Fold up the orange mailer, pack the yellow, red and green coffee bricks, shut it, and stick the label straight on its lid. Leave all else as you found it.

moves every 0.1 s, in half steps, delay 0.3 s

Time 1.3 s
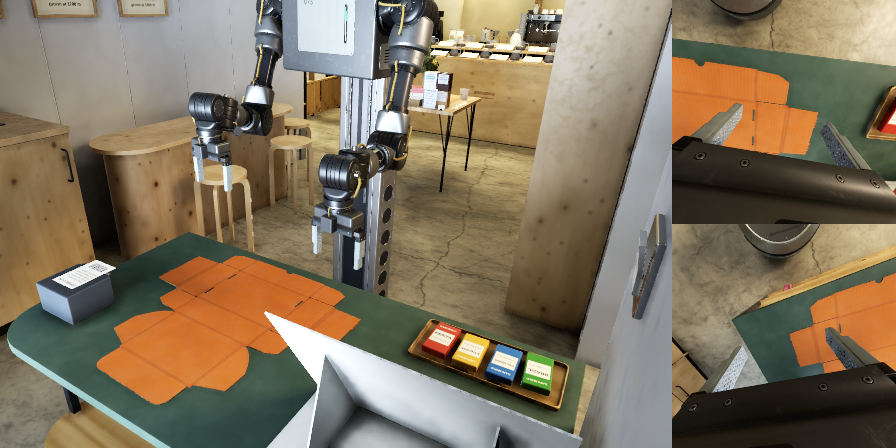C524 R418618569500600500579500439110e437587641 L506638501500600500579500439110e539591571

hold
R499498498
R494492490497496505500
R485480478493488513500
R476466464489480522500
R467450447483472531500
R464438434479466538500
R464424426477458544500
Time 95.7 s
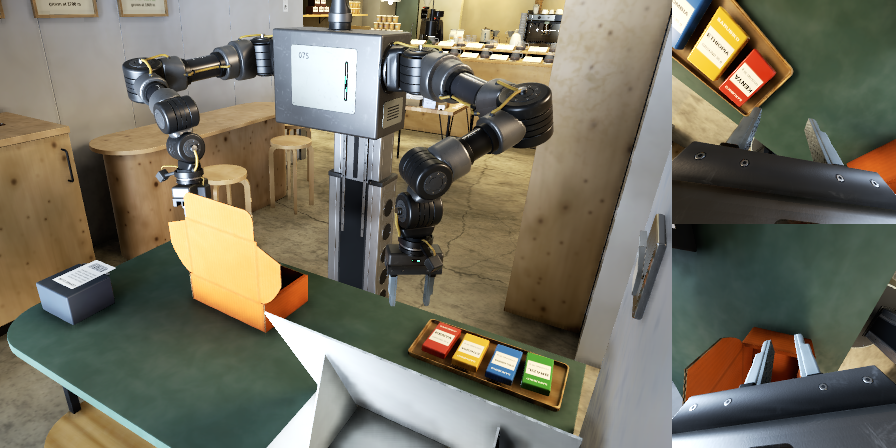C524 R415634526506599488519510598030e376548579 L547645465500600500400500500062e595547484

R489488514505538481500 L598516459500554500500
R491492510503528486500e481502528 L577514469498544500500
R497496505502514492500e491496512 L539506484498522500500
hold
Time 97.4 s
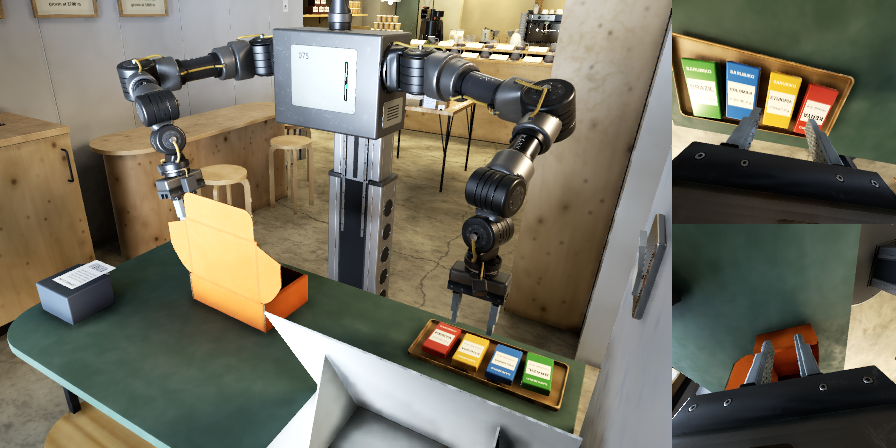C524 R412630531521597487555499583030e368550590 L575650453500600500414500552062e609546492

L500532498
L500528500500500500500
L500526500e485510492
L500524500
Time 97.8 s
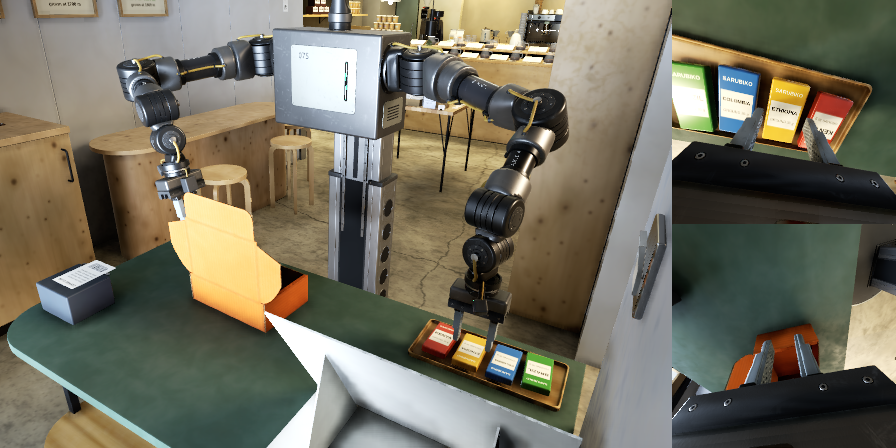C524 R412630530521597487555499583030e368550590 L576660451500600500414500551056e605551490

L500514500
hold
hold
L500500502
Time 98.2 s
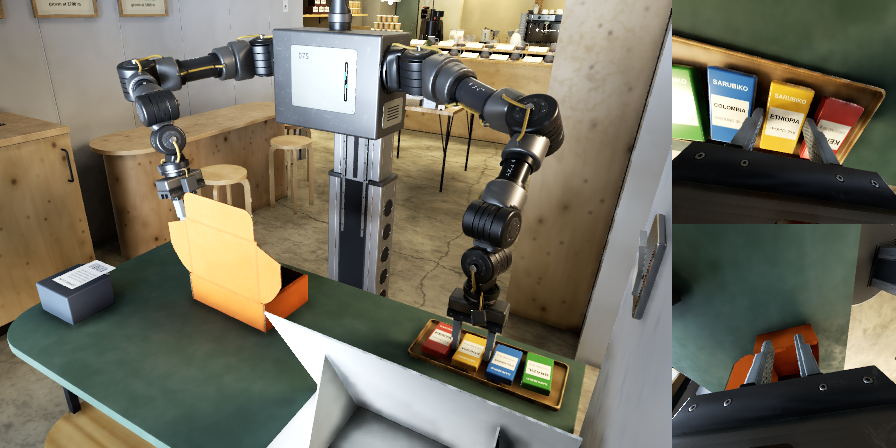C524 R412630531521597487555499583030e368550590 L576665451500600500414500551056e603553489

L500500500500500500484
hold
L500500500
hold
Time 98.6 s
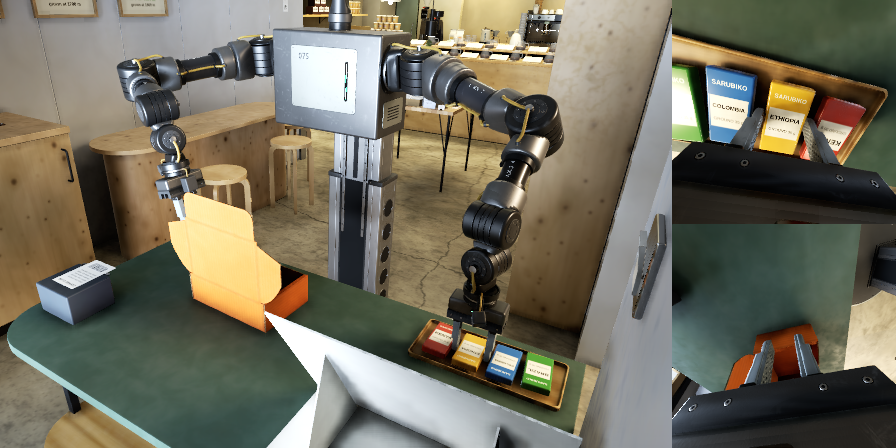C524 R412630531521597487555499583030e368550590 L577665452500600500414500551056e602554489

L500496502
L498472500
L494448501500498500500
L477442511500486500500
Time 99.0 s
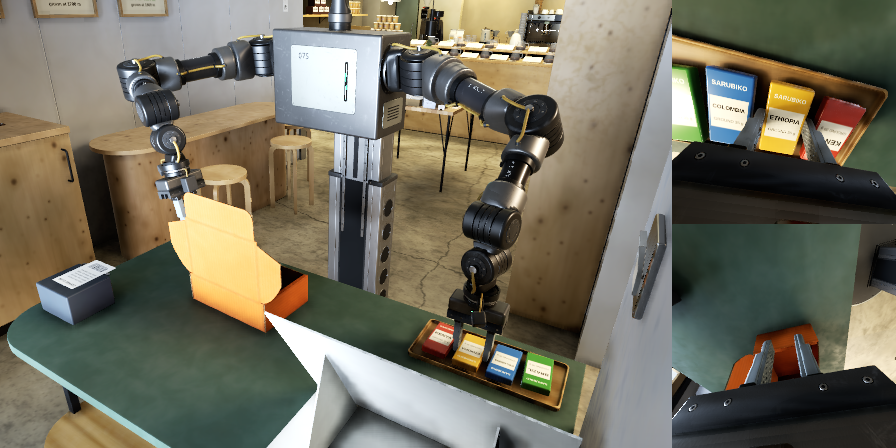C524 R412630531521597487555499583030e368550590 L577665452500600500414500551051e602554489

L454452522500474500500
L429464531500462500500
L411470537502454500500
L405474539502450499500
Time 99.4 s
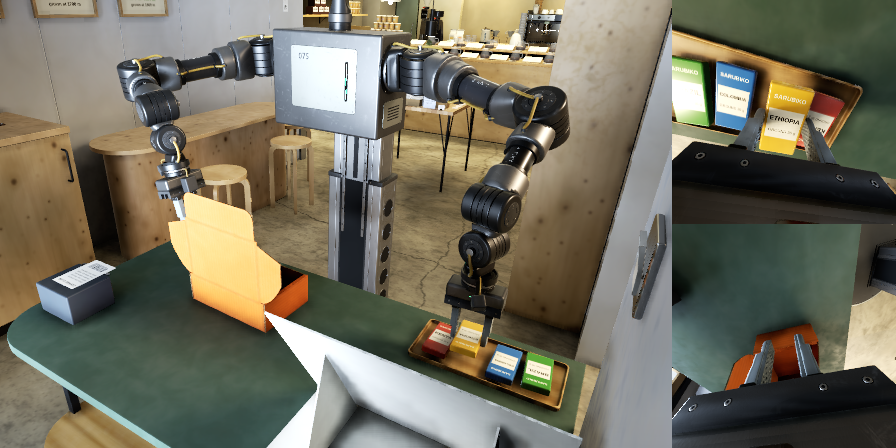C524 R412630531521597487555499583030e368550590 L573656453500600500411500545051e605550490

L402474541500448498500e453496475
L402474541500448500500e447496473
L404474541500448500500e444500475
L404474541502448500500e436504475
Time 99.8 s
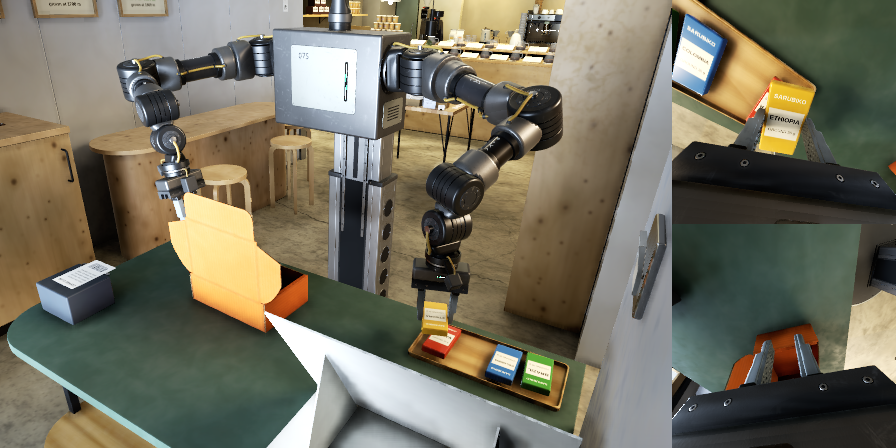C524 R412630531521597487555499583030e368550590 L555649461500600500401500513051e601549487

L404476541502448500500e430504475
L402480541500452500500e423502476
L402484543500456500500e417492477
L402486543500460500500e404490480
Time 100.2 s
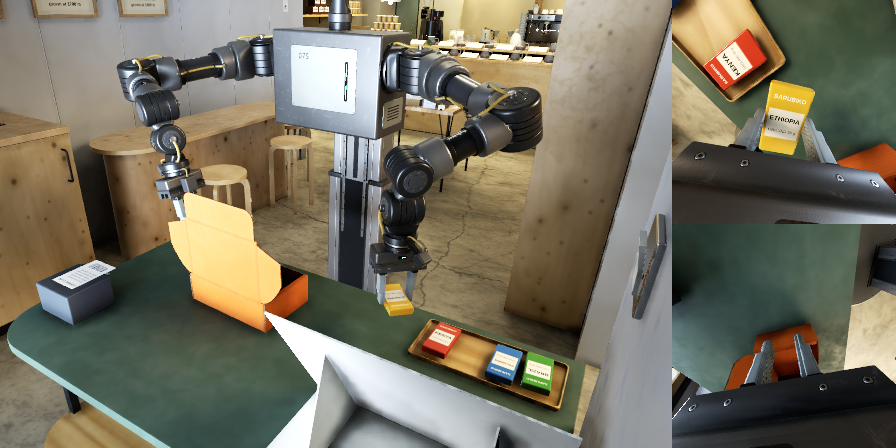C524 R412630531521597487555499583030e368550590 L534644469500600500403500475051e589549482

L402490543500466500500e399494485
L402498541502472500500e396492490
L402502541502476500500e394494496
L402502541500476500500e397502503
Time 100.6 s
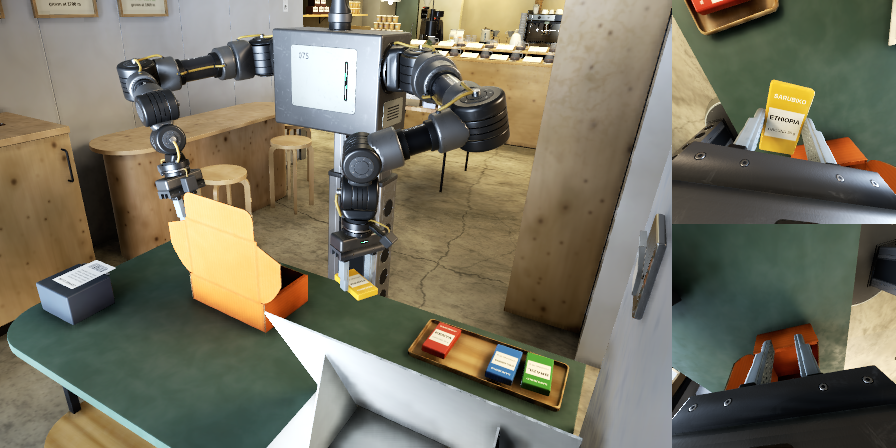C524 R412630531521597487555499583030e368550590 L514641478500600500415500447051e571548477

L402504543500476500500e397508509
L399502544500478502500e394492514
L402502543500478502500e395490521
L405504539500478500500e403508527
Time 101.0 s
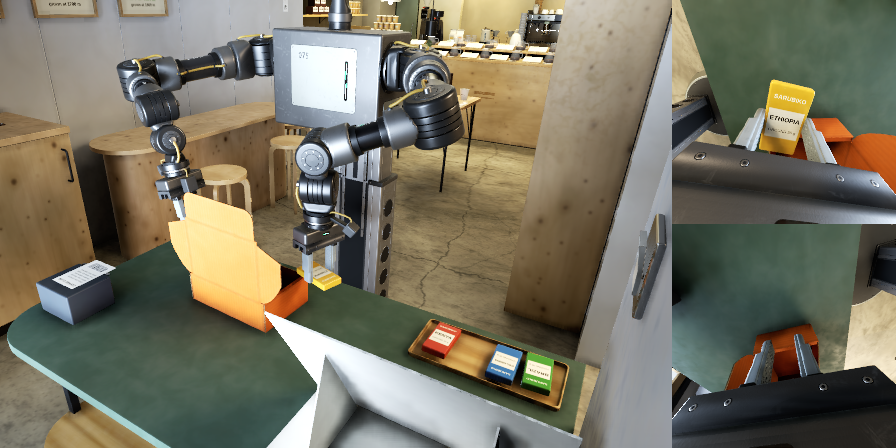C524 R412630531521597487555499583030e368550590 L493641487501600500427501432051e549547476

L409512538500478500500e408520532
L429530531500484500500
L452550522500490502500
L475570511500494502500
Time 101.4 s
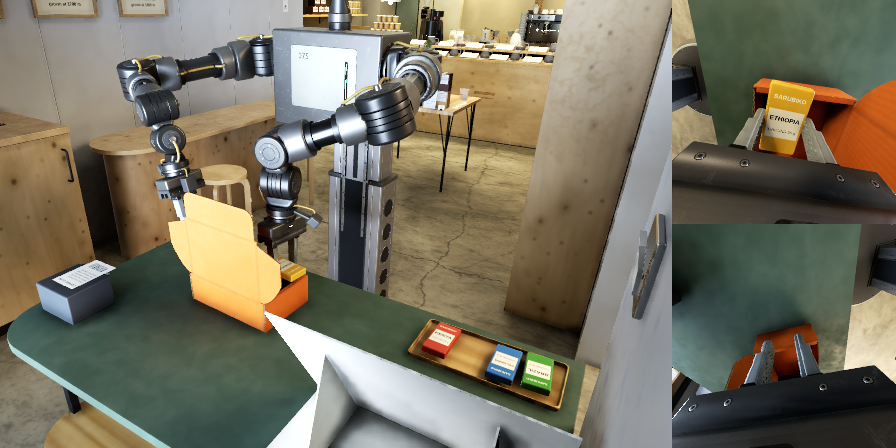C524 R412630531521597487555499583030e368550590 L472642496501600501439501421051e527547481

L493580504
L500574500
L502558500
L500536500
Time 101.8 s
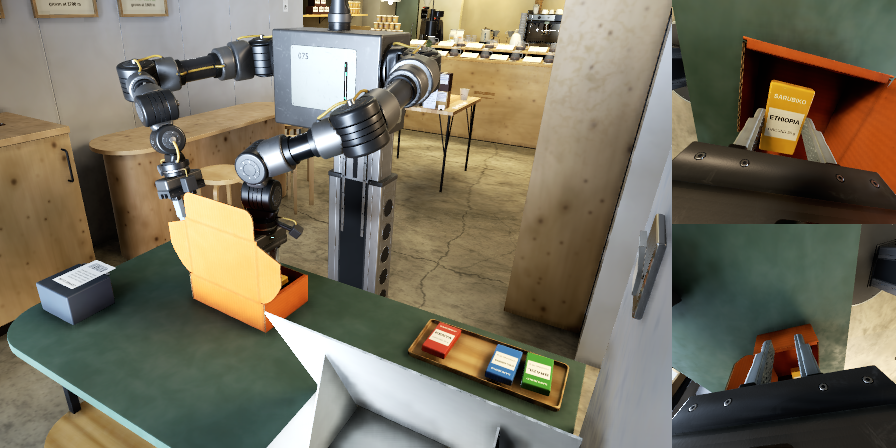C524 R412630531521597487555499583030e368550590 L463654500500600501445501417051e516555487

L500522500
hold
L502502500
hold
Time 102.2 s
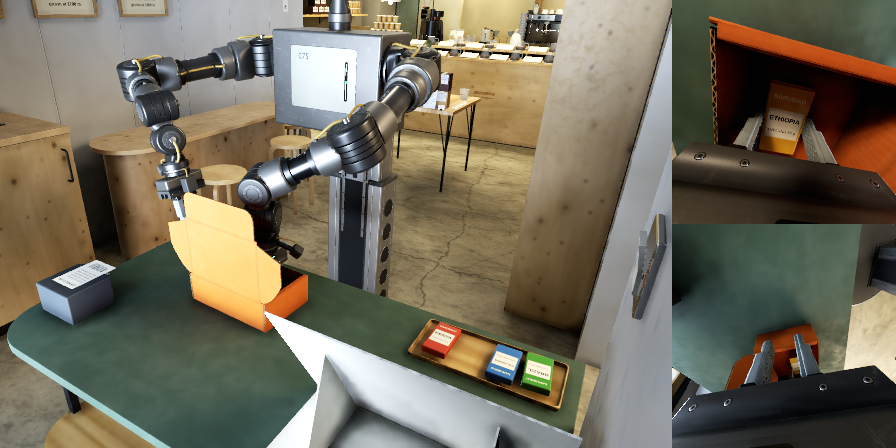C524 R412630531521597487555499583030e368550590 L463665500500600501445500417051e514564490

hold
L500500500500500500511
hold
hold
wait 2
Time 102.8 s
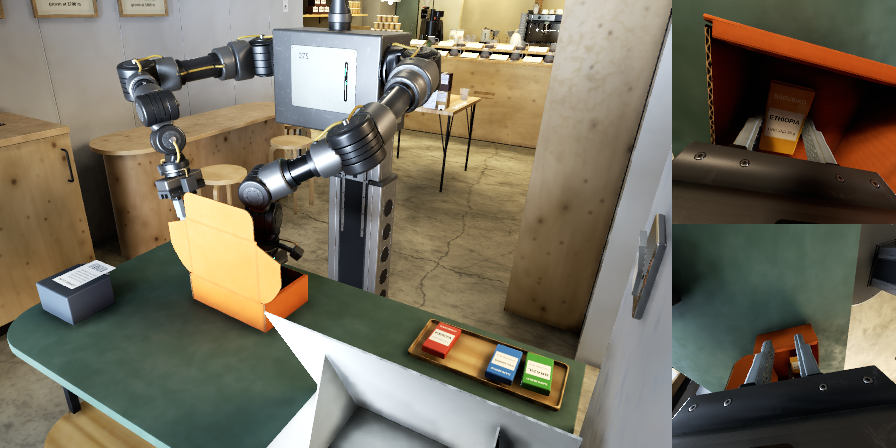C524 R412630531521597487555499583030e368550590 L463665500500600500445500417051e514565490

hold
L500478500
L500436500
L502408499
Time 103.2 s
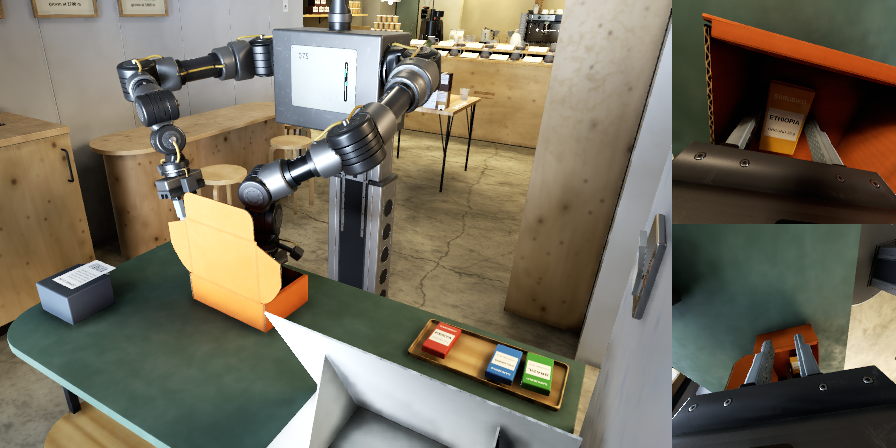C524 R412630531521597487555499583030e368550590 L463666500500600500445500417062e514565490

L509402498
L525418491500506498500
L545442482500512498500e541446475
L568466473500518500500e558446470
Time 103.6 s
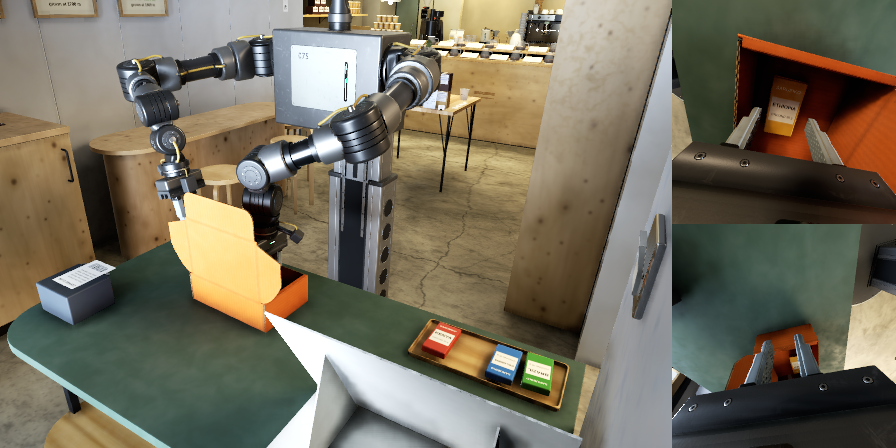C524 R412630531521597487555499583030e368550590 L463652500500600500445500417062e516558487

L586486467500522500500
L596494465502526500500
L599498463502526500500
L599498463500526498500
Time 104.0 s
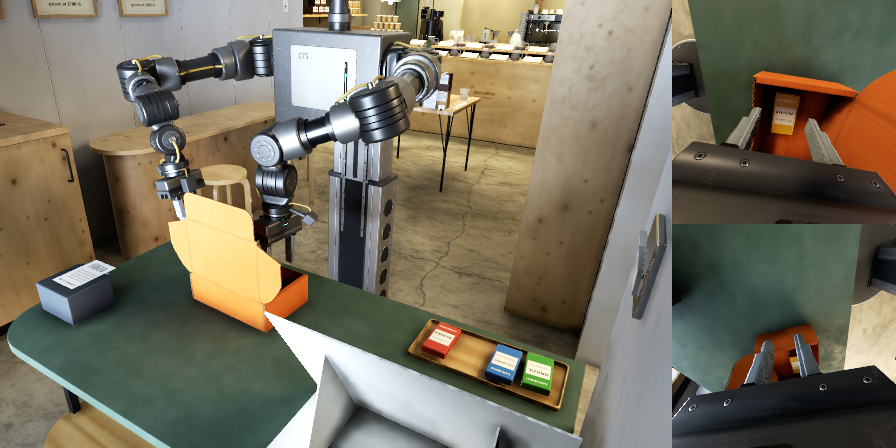C524 R412630531521597487555499583030e368550590 L474641496500600499437499423062e524546482

L597498463500526498500
L595498463500528500500
L597502463500532500500
L597506463500538500500
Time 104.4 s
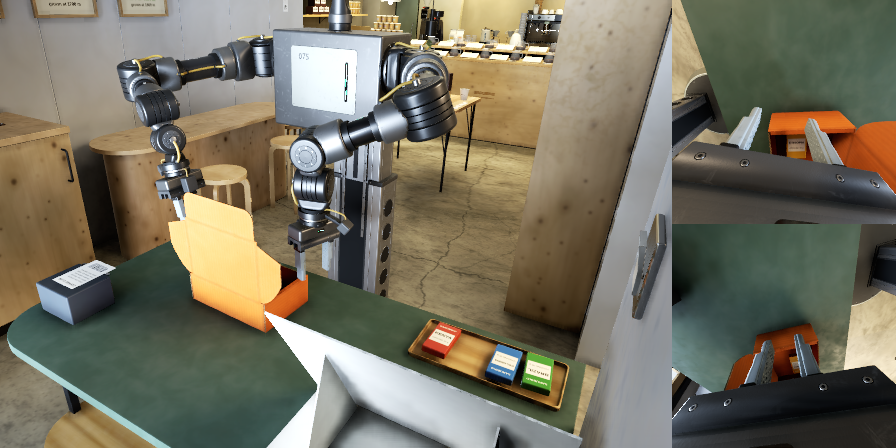C524 R412630531521597487555499583030e368550590 L495641488500600500423500436062e545543476

L597508463500544500500
L596512465500550500500
L595516465500554500500
L595518463500558500500e576496520
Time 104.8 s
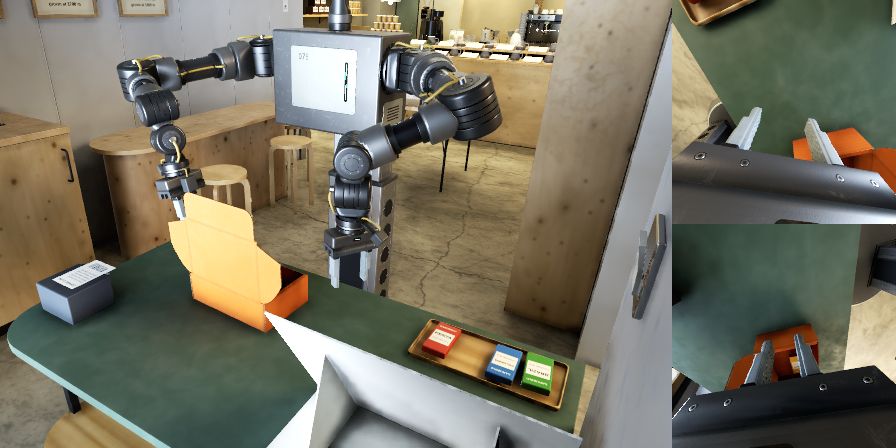C524 R412630531521597487555499583030e368550590 L515641480500600500409500458062e566542476

L597518463500560500500e573496523
L596518465498560500500e568496524
L596520465498560500500e564504525
L595518465500560500500e563508529
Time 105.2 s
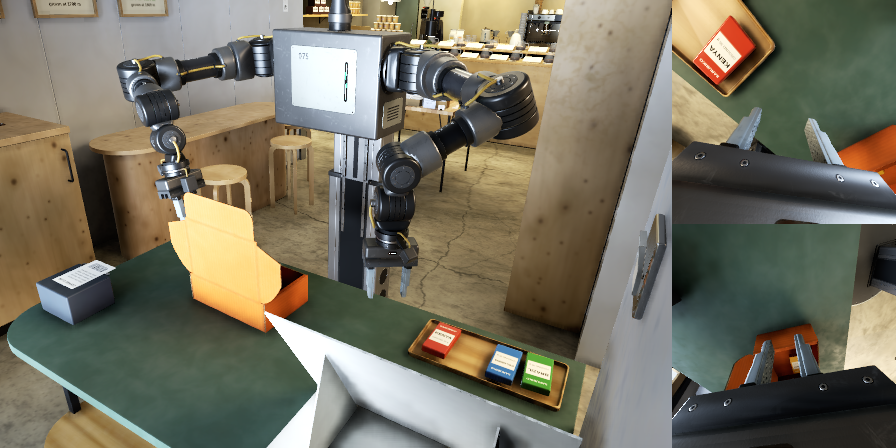C524 R412630531521597487555499583030e368550590 L533644473500600501400500491062e584542480

L595516463500560500500e561516531
L574514472500548500500
L536508488
L507500496498506500500
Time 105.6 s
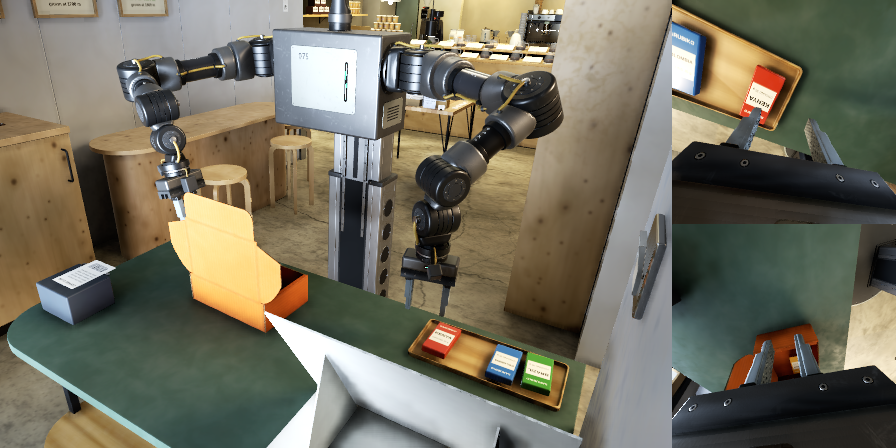C524 R412630531521597487555499583030e368550590 L556648464500600501408500539062e598542485

hold
hold
L500526500500502500500
L500552498
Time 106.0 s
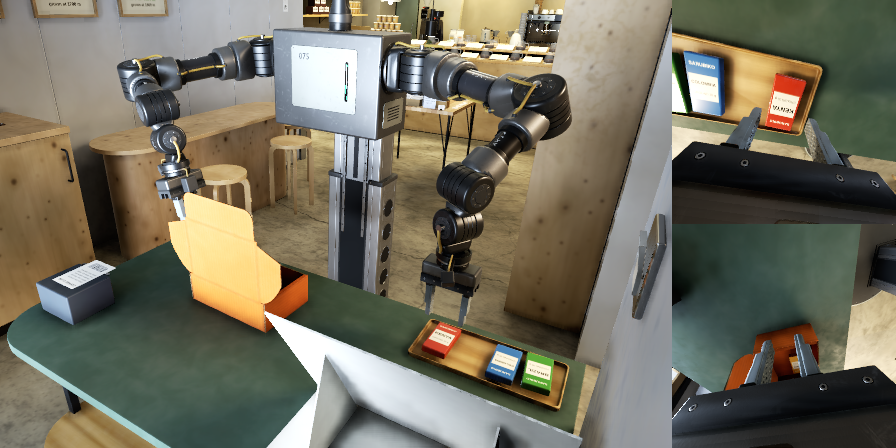C524 R412630531521597487555499583030e368550590 L563650461500600500416500554062e604543488

L500556498500502500500
L498542500
L500534502
L500528500
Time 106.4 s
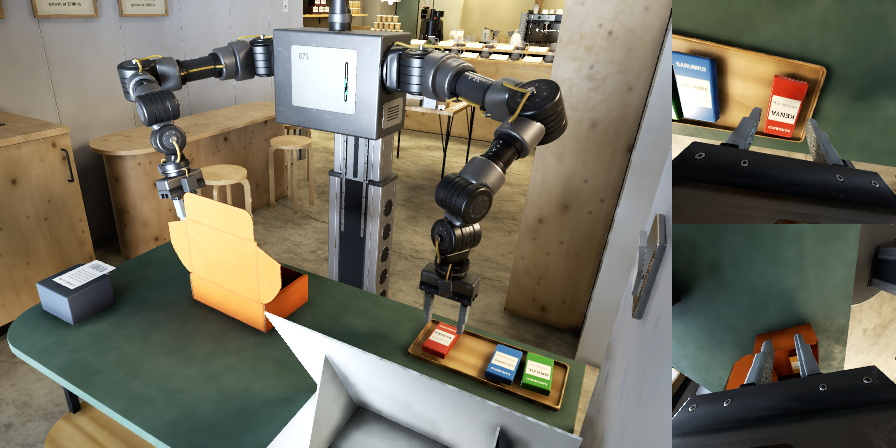C524 R413630531521597487555499583030e368550590 L563657461500600500416500554062e602546487

L500518500
hold
hold
hold
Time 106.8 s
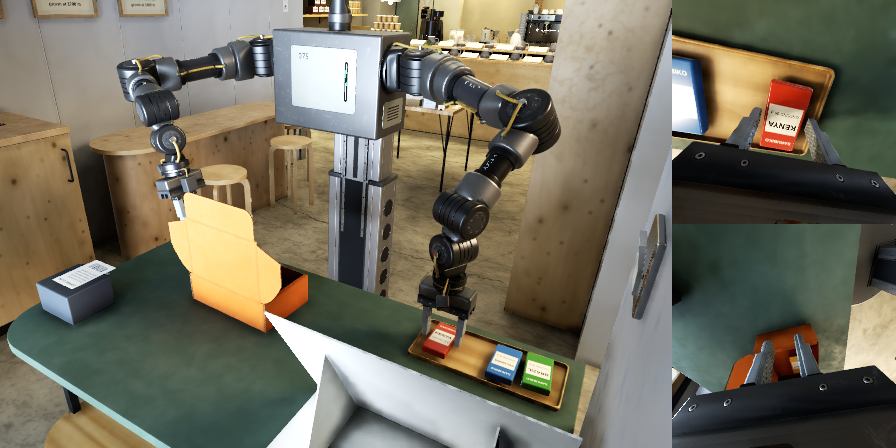C524 R412630531521597487555499583030e368550590 L563664461500600500416500555062e599551486

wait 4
L502498500
hold
L500500500
hold
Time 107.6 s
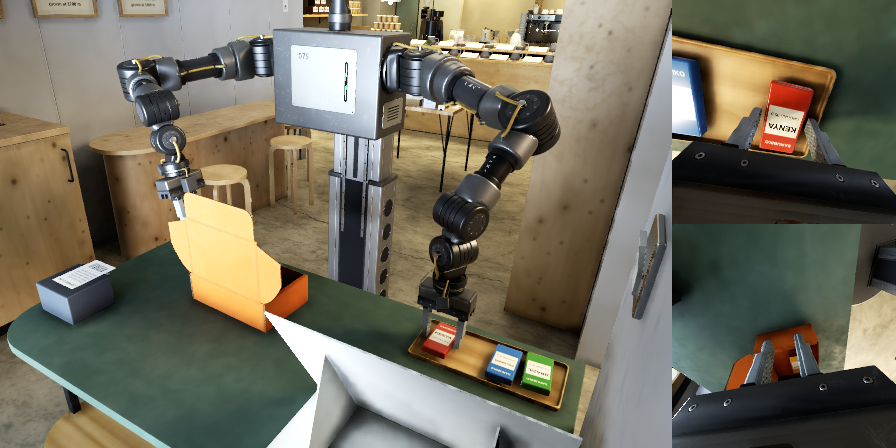C524 R412630531521597487555499583030e368550590 L563664461500600500416500555062e598551486

L500500500500500500478
hold
hold
hold
hold
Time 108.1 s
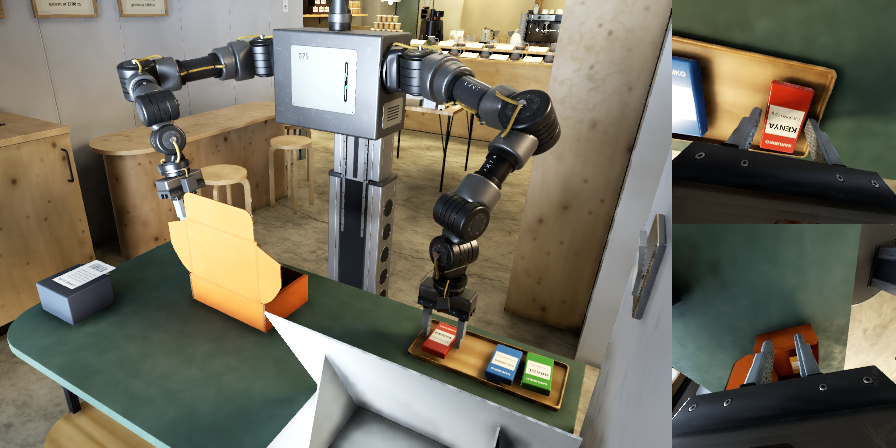C524 R412630531521597487555499583030e368550590 L563664461500600500416500555062e599551486

hold
L500484500
L498458501
L484444507500490500500
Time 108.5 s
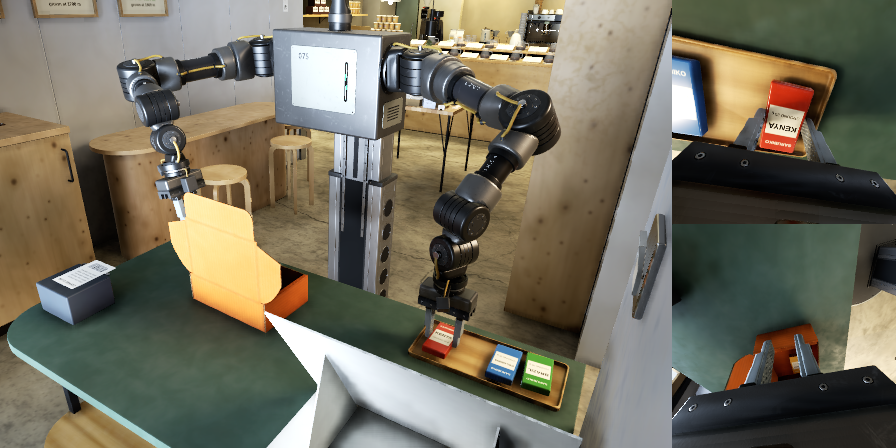C524 R412630531521597487555499583030e368550590 L563664461500600500416500555051e599551486

L462446514500476500500
L439456523502462500500
L417466532502450500500
L403470537500440498500e441494472
